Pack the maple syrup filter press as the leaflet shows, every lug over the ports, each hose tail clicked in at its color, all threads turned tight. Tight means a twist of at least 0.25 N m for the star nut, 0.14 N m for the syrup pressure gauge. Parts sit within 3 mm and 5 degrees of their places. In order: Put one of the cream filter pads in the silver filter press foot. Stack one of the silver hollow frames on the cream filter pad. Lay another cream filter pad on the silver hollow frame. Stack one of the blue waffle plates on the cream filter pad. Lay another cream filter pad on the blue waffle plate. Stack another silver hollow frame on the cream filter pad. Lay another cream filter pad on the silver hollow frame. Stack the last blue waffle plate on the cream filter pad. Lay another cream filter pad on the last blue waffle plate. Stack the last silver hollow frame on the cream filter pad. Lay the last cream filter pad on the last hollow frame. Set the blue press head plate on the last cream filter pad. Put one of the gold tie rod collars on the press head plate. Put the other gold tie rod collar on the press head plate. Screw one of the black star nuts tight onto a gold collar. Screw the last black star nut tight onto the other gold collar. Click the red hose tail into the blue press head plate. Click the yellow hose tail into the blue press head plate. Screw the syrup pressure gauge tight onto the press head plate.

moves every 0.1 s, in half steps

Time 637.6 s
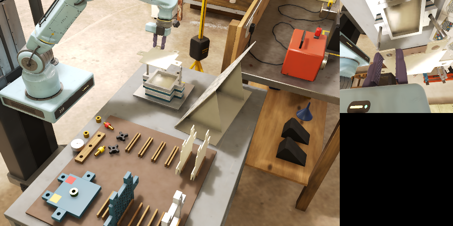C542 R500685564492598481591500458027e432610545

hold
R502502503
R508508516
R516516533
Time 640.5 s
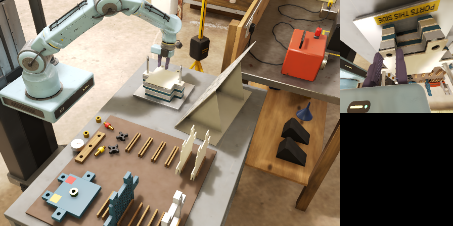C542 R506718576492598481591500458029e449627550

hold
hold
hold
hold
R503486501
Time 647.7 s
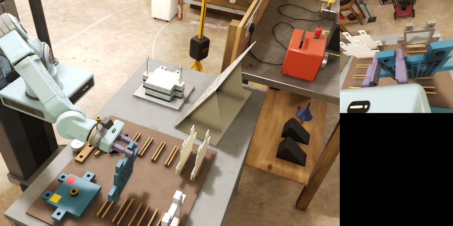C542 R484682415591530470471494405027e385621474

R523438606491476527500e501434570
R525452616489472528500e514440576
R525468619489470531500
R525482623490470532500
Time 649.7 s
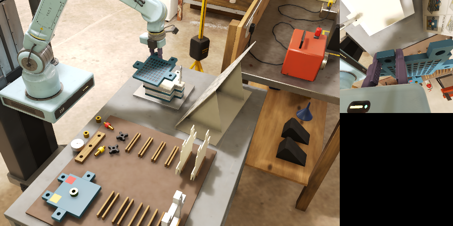C542 R499683541508600495582491444028e419601543

R504516613477476528500
R504514594482482523500
R502508564487486517500
R500502531494492509500
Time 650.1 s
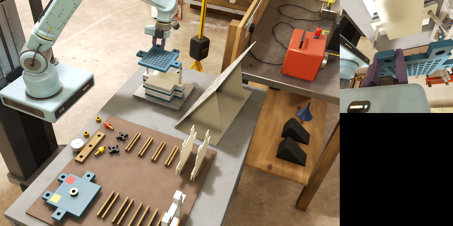C542 R500686561492598483590500457027e429608554

hold
R500498500
R502498499496500500500
R500496500
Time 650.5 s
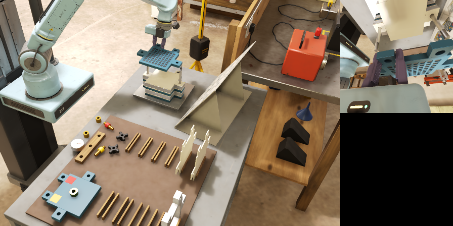C542 R500687563491598482591501458027e430608555

hold
hold
R500496500496500500500
R504502510
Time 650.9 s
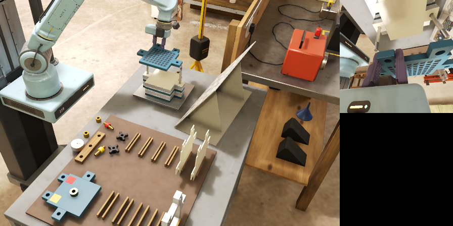C542 R500686563491598481591500458027e430608555

R511510526496500500500
R517516539494500501500
R520516544493500500500
R518518536
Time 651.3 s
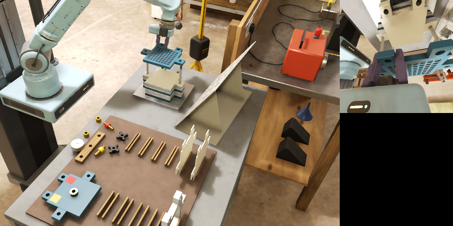C542 R504691571491597479591499458027e434613560

R511522526496500500500
R506520513
R503512505
R500508500
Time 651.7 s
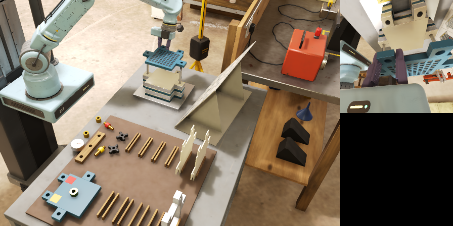C542 R505695574491597478591499458027e437616562

R500508500
R500506500
hold
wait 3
R497496499
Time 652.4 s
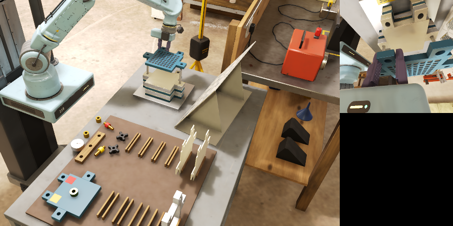C542 R505697574491597478591500458027e438616563

hold
R499496498
R499496498
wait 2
R500504500
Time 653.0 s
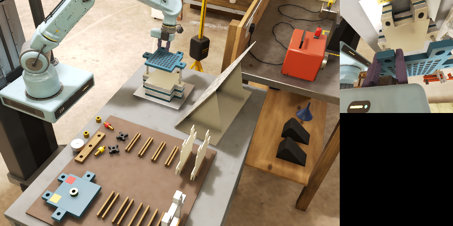C542 R505697574491597478591499458027e438616562

R500516500
R500536500499500498500
R497552499501500497500
R497562499502500499500
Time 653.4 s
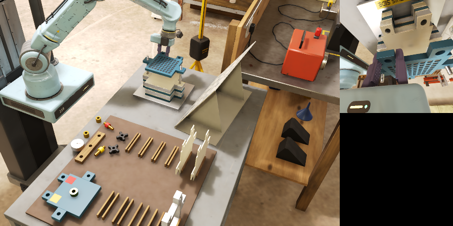C542 R505705574492598480591499458027e440618562

R500564500502500499500
R500552500
R500530500499500498500e512512493
R498512501e506506491
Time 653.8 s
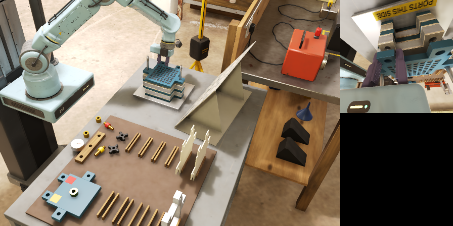C542 R505717574493598482591499458027e444622561

Re500502500
hold
hold
R499500498500500500514
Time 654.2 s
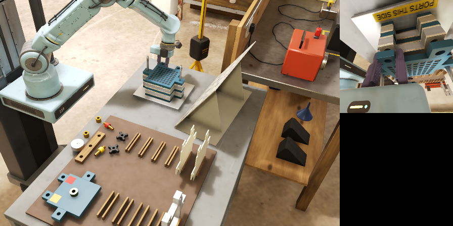C542 R505717574493598482591499458027e444623561

R499500498
hold
hold
R499494498
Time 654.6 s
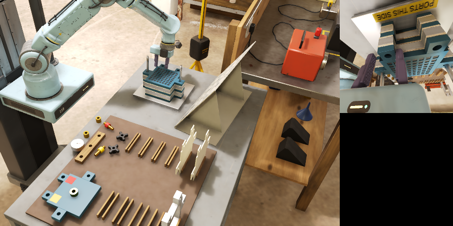C542 R505717574493598483591499458042e444622561

R504474500
R509450499
R512436493501504494500
R515432479505508490500
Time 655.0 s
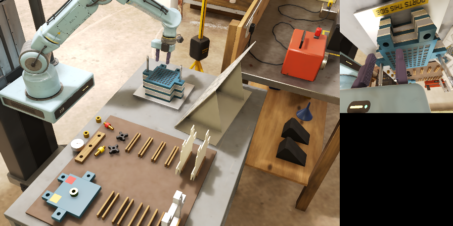C542 R507708573494598483590498457042e441619560

R520426457508512483500
R526426436510516475500
R529432421514522470500
R528440409517526466500
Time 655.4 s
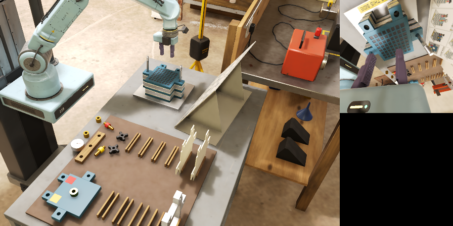C542 R512692561510599491583487446042e433611551

R529458402517528463500
R525476404514528463500
R524490403516528462500
R520500403517528463500
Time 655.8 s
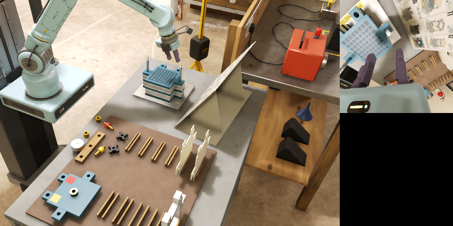C542 R518686539537593498563474427042e425605541

R518506400517530463500
R517510402517530463500
R514512402516528462500
R511516401514528463500
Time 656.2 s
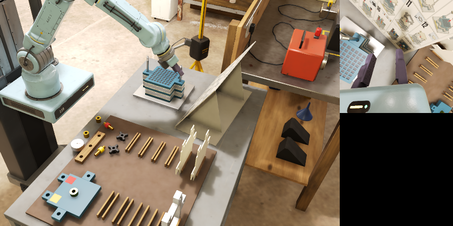C542 R522687517561579498537470412042e421605528

R508516410513526468500
R506514423511522472500
R502514428511522472500
R502516428511522472500
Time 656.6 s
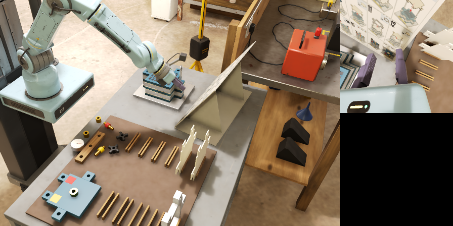C542 R524691499576564492512473404042e419609511

R499518418511524469500e489536415
R498522409511528465500e486546410
R494524407512530462500e486558405
R491526406513530461500e485566408
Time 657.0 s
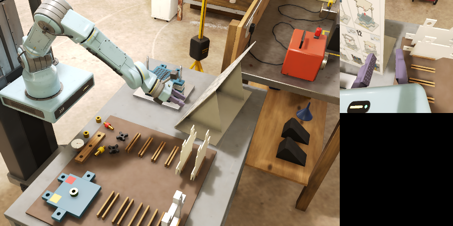C542 R523695479587545479486482403042e416619491

R491524409512528462500e480576404
R489522415511528465500e476586404
R490518435508522471500e477576425
R492512458504514481500e480562444
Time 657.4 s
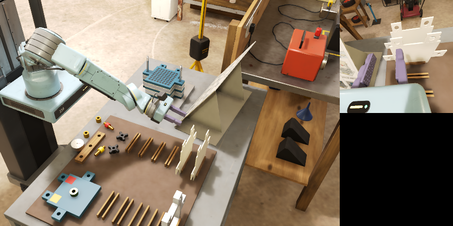C542 R521700461590524464463497407042e411636472

R499506479504506491500
R500502493501502497500
R501500502
hold
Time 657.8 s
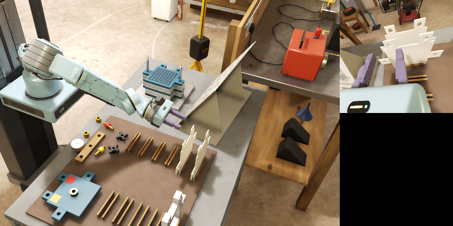C542 R520701459590521461461500408042e410640469

R502502499
R514508496
R527516490500502500500
R532516487
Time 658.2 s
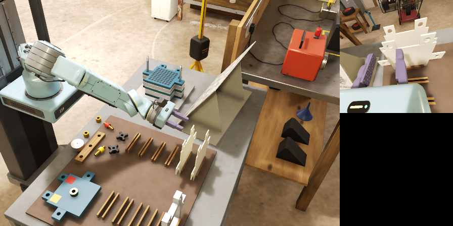C542 R523702457590521461460500408042e412643468

R529512486
R524506490
R521506492
R511504495
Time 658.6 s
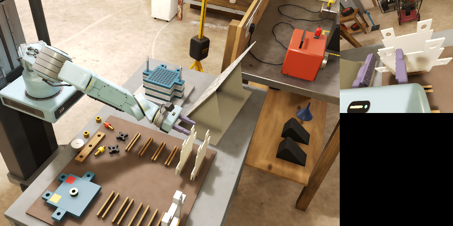C542 R529704455589521461460500408042e416647469

hold
hold
hold
R500498500500500500460
R500498500500500500460
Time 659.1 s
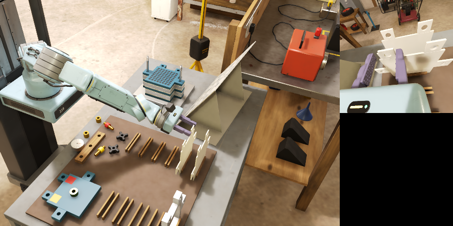C542 R529704455590521461460500408042e417647469

R500500500500500500460
R500500500500500500466
hold
hold
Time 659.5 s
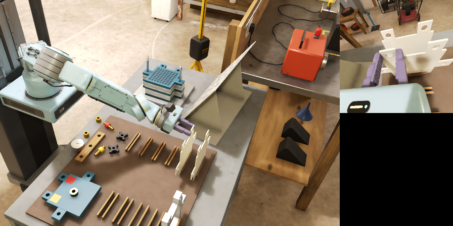C542 R529704455590521461460500408027e417647469

R500496500
R500476500
R501454502
R500440507498496504500
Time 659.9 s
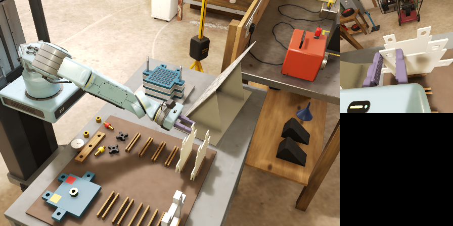C542 R530699455590521461460500408027e416643470

R499432517496490509500
R495418534496480517500
R491410550493472523500
R488418564489468528500
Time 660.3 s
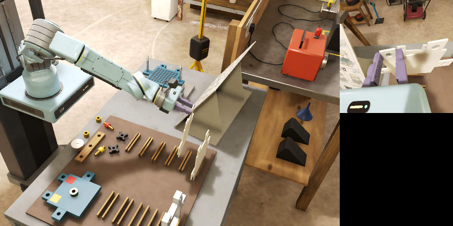C542 R528682462591530472473492404027e410627479

R487432574489466531500
R485454578490466532500
R481472580489464535500
R480488581489464535500
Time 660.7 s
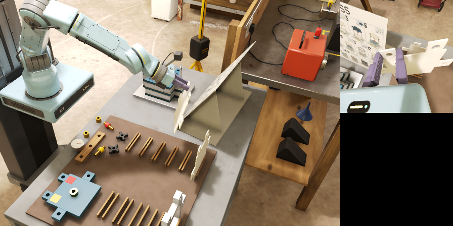C542 R525671479586550493503480402027e407612494

R480498581486466535500
R479504584486466535500e510476550
R477506585487468536500e512482546
R477510585486468537500
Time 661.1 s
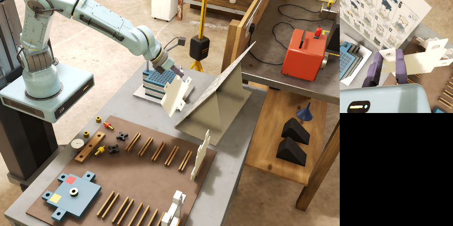C542 R520671497570571507534475409027e408606505

R478512589484468536500
R476518590484472536500
R476520586483474534500
R481520575483478529500
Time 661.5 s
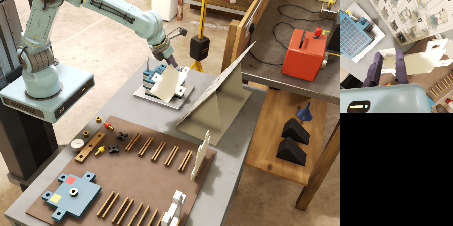C542 R514674517547588510559477423027e412603517

R485518563485482526500
R482520573485480528500
R476524590481478533500
R473526600476476534500e538510549
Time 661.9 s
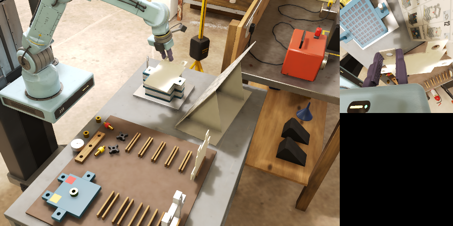C542 R509678533526597504575483436027e419604526

R470524603476476536500
R472524602476476536500
R474522601476478534500
R476518583480482529500
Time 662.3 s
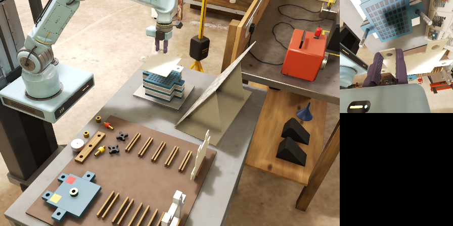C542 R503683556500599488588494453027e428608539

R482512558487488520500
R490508530494494509500
hold
R500500500
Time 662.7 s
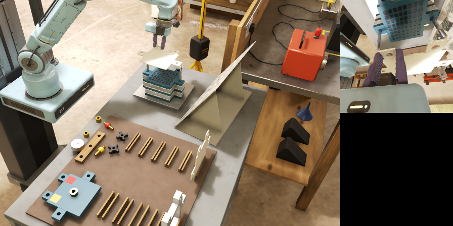C542 R500685564492598481591499458027e432610545

hold
hold
hold
R508508516
R517518534
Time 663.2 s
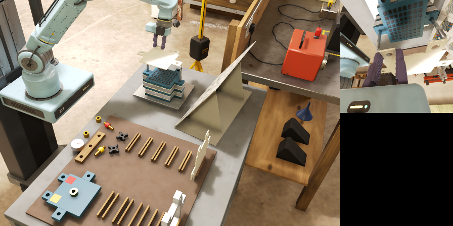C542 R501686565492598481591500458027e433611545

R520522544
R519522542
R516524533
R511526521
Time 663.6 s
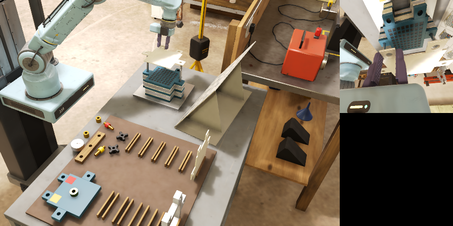C542 R505691574492598481591500458027e439616550

R504518510
R500512504
R500510500e506504491
R500510500
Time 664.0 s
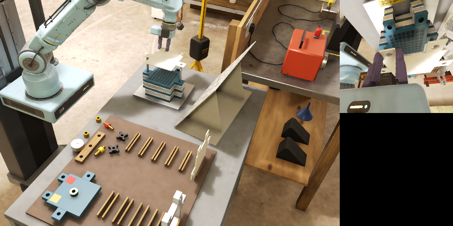C542 R506694575492598481591499458027e441617550

hold
hold
hold
hold
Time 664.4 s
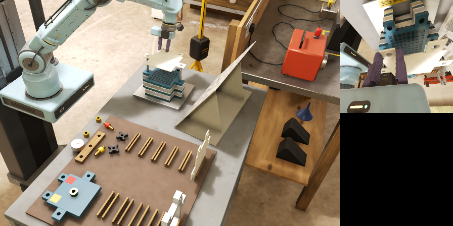C542 R506695575492598481591499458027e441618550

R500518500
R500540500
R500556500
R500562500
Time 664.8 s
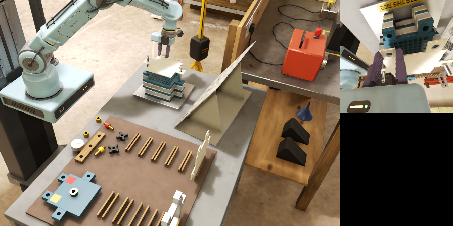C542 R506704575492598481591499458027e443620550

R500554500
R500542500
R500530500
R500526500
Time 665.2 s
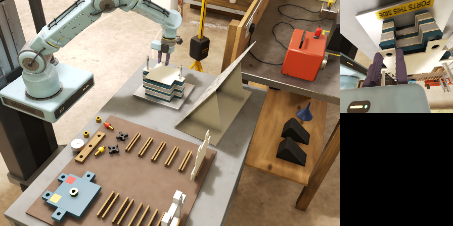C542 R506713575492598481591499458027e447624550

hold
R500502500
hold
R500500500
R500500500500500500515
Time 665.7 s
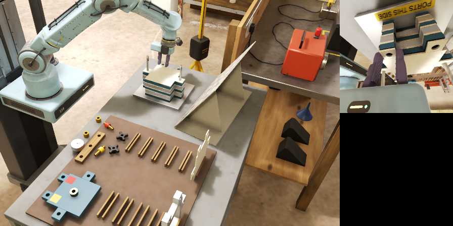C542 R506714575492598481591499458027e447625550

hold
hold
hold
R500496500
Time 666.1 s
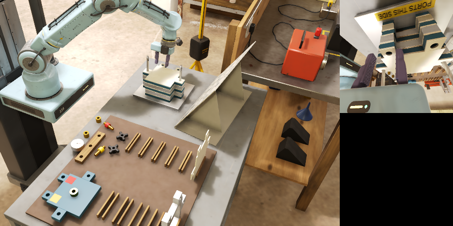C542 R506714575492598481591499458042e447625550

R504474502
R506446501
R492420486501504494500e462460484
R476406465501508490500e440438472
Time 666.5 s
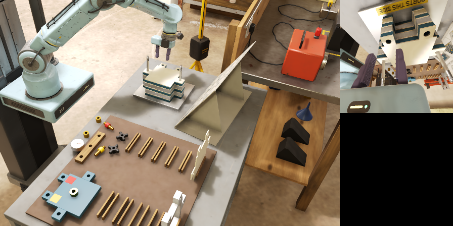C542 R506704575493598482590498457042e443620549

R463402445502512485500e421426467
R458408437503514482500e408426466
R458416425506516480500
R459426419508518479500
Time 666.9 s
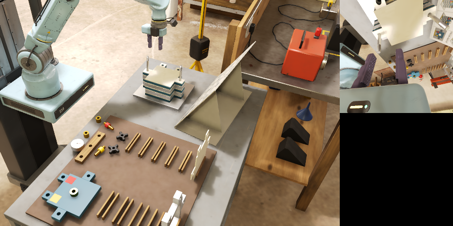C542 R497683561505599485585487448042e423604542

R456434410510520475500
R454446404513518471500
R457458397515518467500
R459470396518520468500
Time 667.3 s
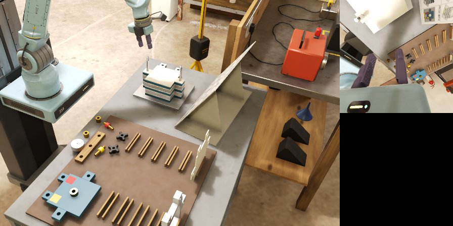C542 R488671540525596492572476435042e398593538

R462478397518520468500
R465486402516516469500
R470492403517516471500
R477494406516516473500
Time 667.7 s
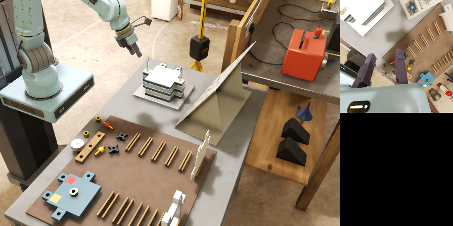C542 R480667517547588500555470422042e384590539

R483498405515516474500
R487504395515518472500
R495508386517518471500
R504514382515518472500e511514423
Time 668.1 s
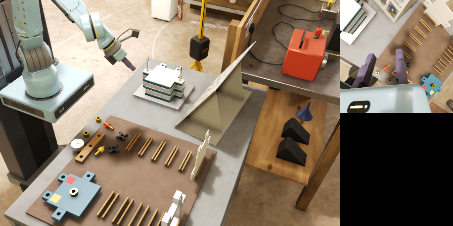C542 R477668494564576502538470412042e383590532

R513520381514518473500
R520526381515520474500
R528530386513518475500
R532532388511518476500
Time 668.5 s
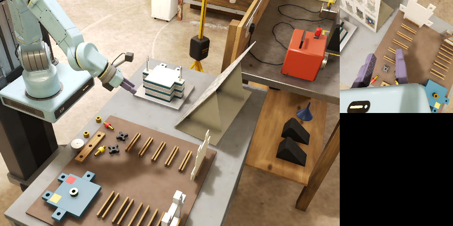C542 R481673468578562499519475405042e386597509

R535534389512518478500
R536536388512518478500
R538536387510518478500e509572398
R538536391508518479500e509578405
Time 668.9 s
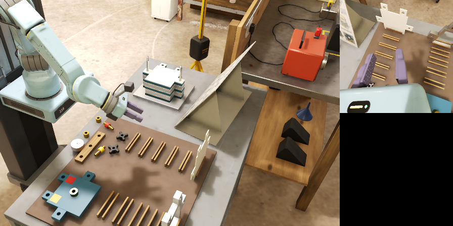C542 R488681442587549492502481402042e389611487

R540538390508520479500
R544540390508522479500
R544540390508522479500
R545540394506522480500
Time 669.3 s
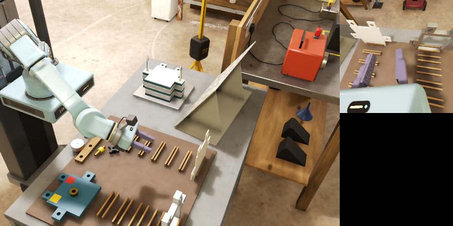C542 R497690417591536480483489402042e394630469

R546540396506522480500
R548542395506522480500
R545540399504522481500
R535532424505518485500
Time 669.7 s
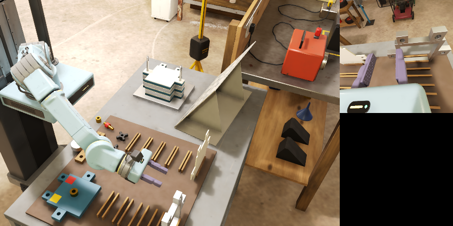C542 R506700394591525466466497406042e404652460

R524520452503512489500
R517508478
hold
R504496502
